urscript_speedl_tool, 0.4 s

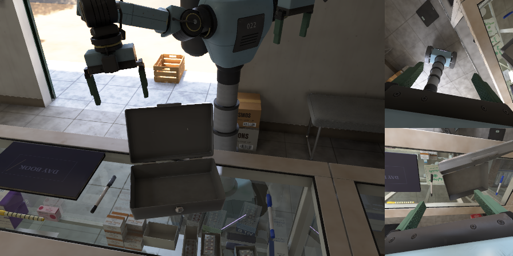R -177 378 691, 13 99 -7, 99 -12 12, 110. L 308 317 971, 0 100 0, -82 0 -57, 110. Camera 1660, 0 57 82, 100 0 0

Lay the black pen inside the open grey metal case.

speedl(in_tool([-0.001, -0.126, 0.122, -0.12, 0.04, 0.40]), a=5) # right
rq_move(0) # right
speedl(in_tool([0.000, 0.000, 0.000, 0.00, 0.00, 0.00]), a=5) # left
rq_move(0) # left
